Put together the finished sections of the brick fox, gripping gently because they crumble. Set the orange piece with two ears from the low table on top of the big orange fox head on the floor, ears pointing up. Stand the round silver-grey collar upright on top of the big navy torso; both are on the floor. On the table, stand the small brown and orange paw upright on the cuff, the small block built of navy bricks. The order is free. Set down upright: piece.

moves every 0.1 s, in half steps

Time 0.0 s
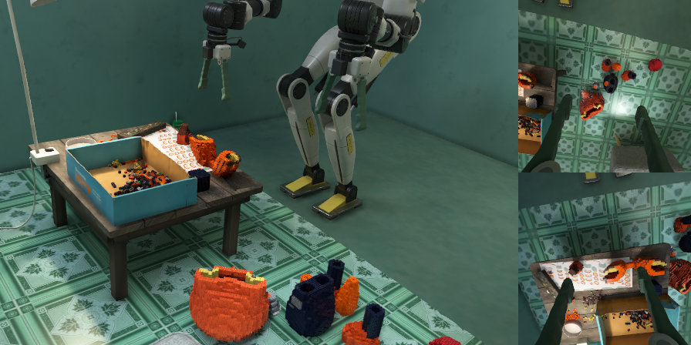C526 R476631656500600500564500423124e515563735 L563609549500600500564500423124e606563624

hold
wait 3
Re498498492
hold
hold
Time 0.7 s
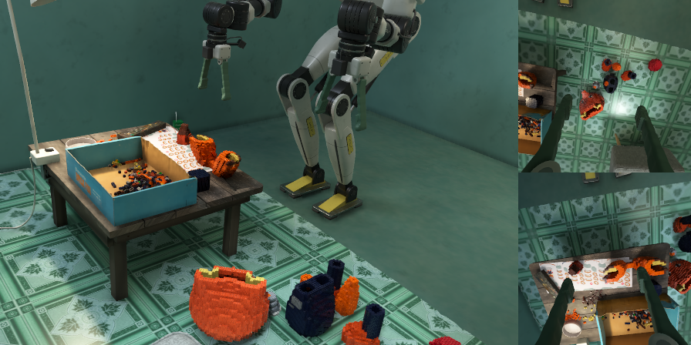C526 R476631656500600500564500423124e515563734 L563609549500600500564500423124e606563624

Re497496488
R498498502500498500460 L500506500
R494488508498494502460 L500520500
R485476517494490506460 L500538500
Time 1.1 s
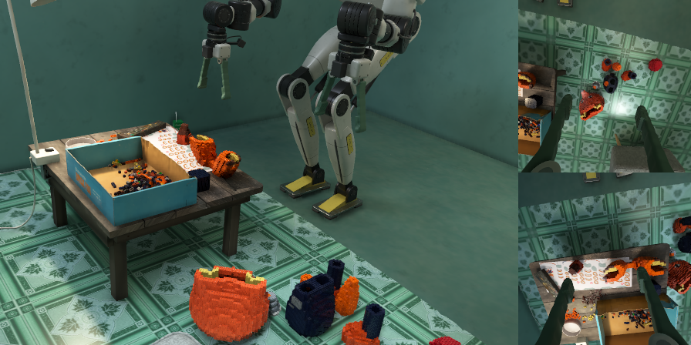C526 R475630656500600499565499424122e514563734 L563611549500600500564500423124e606564624

R479464525492486508460 L500554502
R472454533490480507464 L500558500
R466444536486476507500 L500546500
R464440540484474509500 L502530500
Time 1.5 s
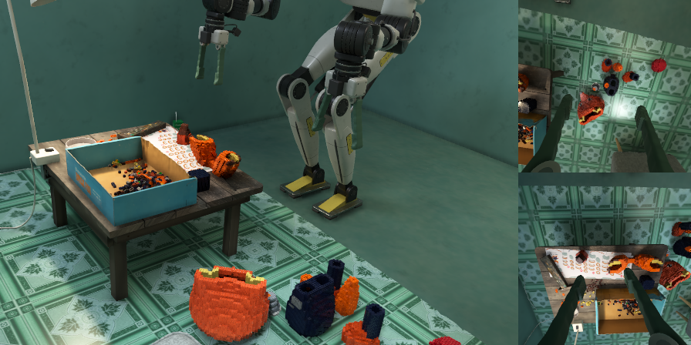C526 R469620663495599489576497435076e514566746 L563622549500600500564500423124e606564626

R464438542486474509500
R464438542486472509500
R462438542486472509500 L500500500
R464438540483474511500
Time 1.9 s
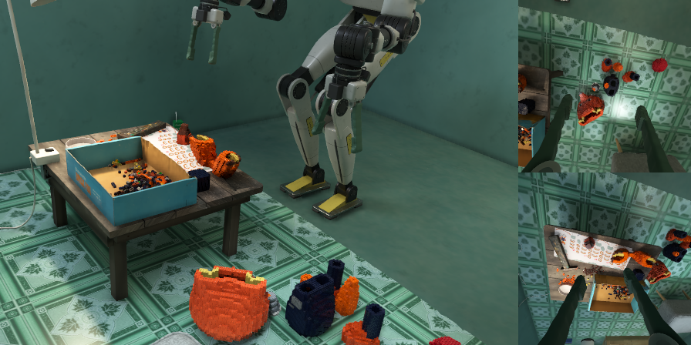C526 R461606672491597476588496453076e521568752 L563624549500600500564500423124e607564626

R464438540483474511500
R466442540488476509500e533496474
R468450536490478509500e517494471
R475460529490482507500e509494470
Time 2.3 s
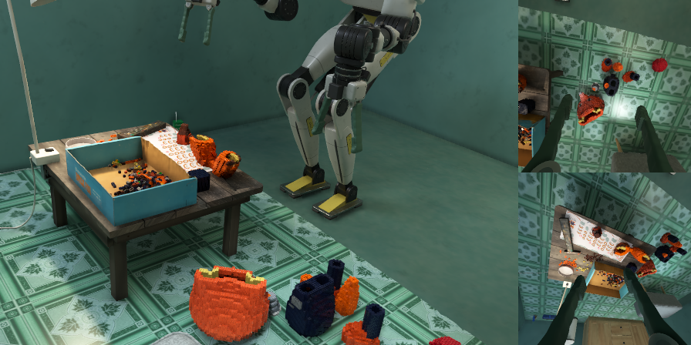C526 R454593681490592463595499470076e530567746 L563624549500600500564500423124e607564626

R483472519494488504500e501496480
R490482509498494504500e492498494
Re494500502
R498498502500500500500
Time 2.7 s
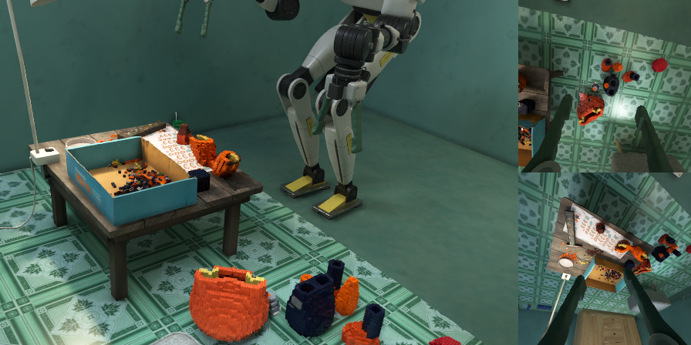C526 R451589684490591459597500476076e530566743 L563624549500600500564500423124e607564626

R500500500
hold
hold
hold
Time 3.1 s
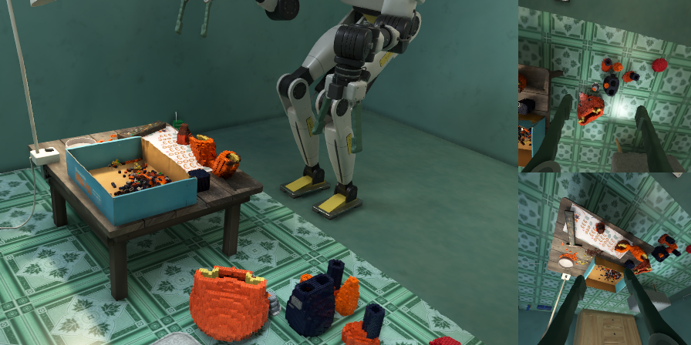C526 R451589684490591459597500476076e530566743 L563624549500600500564500423124e607564626

R500504500 L500504500
R500512500e498510502 L500512500e500510500
R500520500e496522504 L500520502e500522500
R500528502e498530502 L500528502e498530502
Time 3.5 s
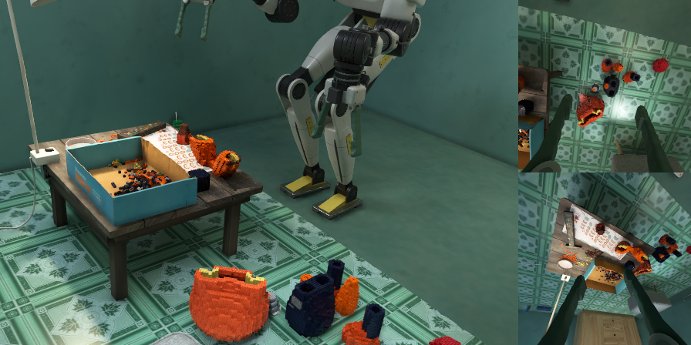C526 R451592684490591459597500476076e530568744 L563627549500600500564500423124e607566626

R500534502e500536500 L500534500e498536502
R500542500e500540498 L502542500e498542500
R500548498e504542496 L502548500e498544500
R500552500e506542494 L500552500500500500500e496544500
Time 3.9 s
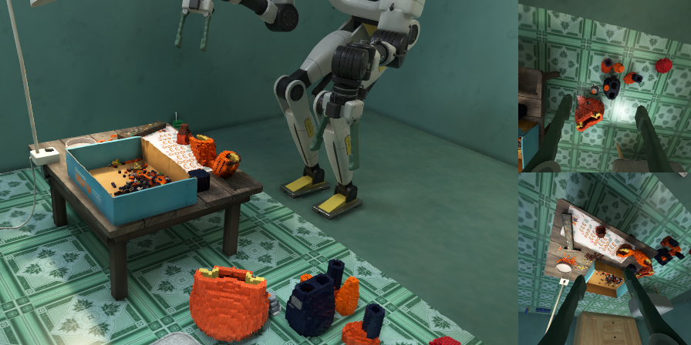C526 R451602684490591459597500476076e531577743 L563637549500600500564500423124e606575627

R502550500e504542496 L498550500e496544500
R502544500e498544500 L500544500e496544502
R500540500502500500500e496544500 L500540500500500500500e496546502
R500542500e496544498 L500540500e496546500
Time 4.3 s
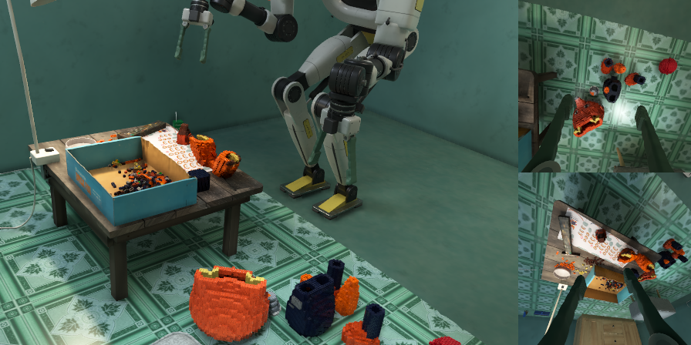C526 R451612684490591460597500476076e531586743 L563647549500600501564500423124e606585627

R500540500e496544500 L498540500e496546500
R500540500e496544498 L500540500e496546502
R500540500e496544498 L500540502e496548502
R500542500e496546498 L500542500e496548502
